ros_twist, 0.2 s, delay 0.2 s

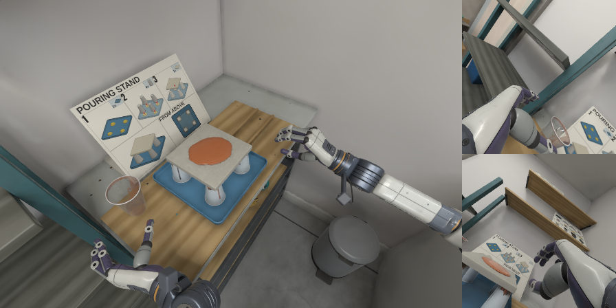R 558 -324 1054, 85 32 -42, 39 15 91, 34, tips 15 22 124, 24 71 126, 6 72 125, -10 40 66, -21 39 59. L 609 131 1028, 96 -24 -13, -24 -97 0, 96, tips 15 11 123, 21 -100 126, 4 -106 126, -13 -106 122, -28 -104 102. Base. Camera 320 50 1515, 51 -40 -77, -63 -78 -1

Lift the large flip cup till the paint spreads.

right_twist: {linear: {x: 0.000, y: 0.000, z: 0.000}, angular: {x: 0.00, y: 0.00, z: 0.00}}
right_gripper: {position: 0.035}
right_thumb: {thumb_x: 0.000, thumb_y: 0.000, thumb_z: 0.000}
right_index: {index_x: 0.000, index_y: 0.000, index_z: 0.000}
right_middle: {middle_x: 0.000, middle_y: 0.000, middle_z: 0.000}
right_ring: {ring_x: 0.000, ring_y: 0.000, ring_z: 0.000}
right_little: {little_x: 0.000, little_y: 0.000, little_z: 0.000}
left_twist: {linear: {x: 0.000, y: 0.000, z: 0.000}, angular: {x: 0.00, y: 0.00, z: 0.00}}
left_gripper: {position: 0.096}
left_thumb: {thumb_x: 0.000, thumb_y: 0.000, thumb_z: 0.000}
left_index: {index_x: 0.000, index_y: 0.000, index_z: 0.000}
left_middle: {middle_x: 0.000, middle_y: 0.000, middle_z: 0.000}
left_ring: {ring_x: 0.000, ring_y: 0.000, ring_z: 0.000}
left_little: {little_x: 0.000, little_y: 0.000, little_z: 0.000}
cmd_vel: {linear: {x: 0.000, y: 0.000}, angular: {z: 0.00}}
